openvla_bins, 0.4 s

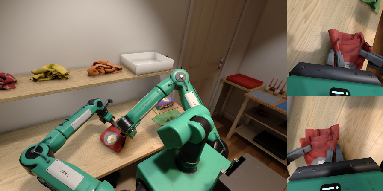R -103 241 923, -6 44 89, 82 54 -21, 7. L -195 199 981, 46 69 56, 67 15 -73, 7. Base. Camera 757, 7 -86 -51

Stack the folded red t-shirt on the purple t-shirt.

147 112 123 153 97 95 12 135 120 107 150 101 94 13 128 128 128
